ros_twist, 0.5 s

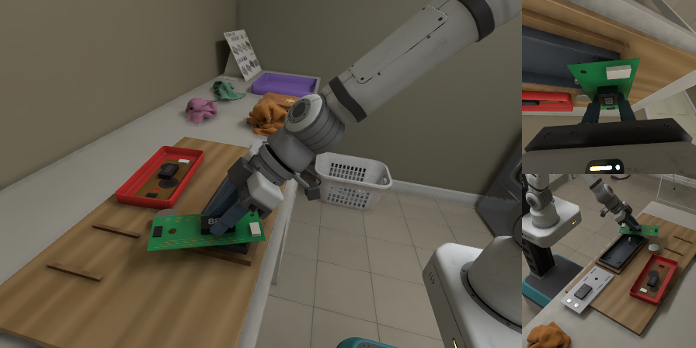R 611 101 944, 58 27 -77, -42 91 0, 30. Camera 478 432 1258, 17 -84 -52, -97 -24 7

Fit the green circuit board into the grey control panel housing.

twist: {linear: {x: 0.003, y: -0.121, z: 0.009}, angular: {x: 0.02, y: -0.01, z: 1.42}}
gripper: {position: 0.025}
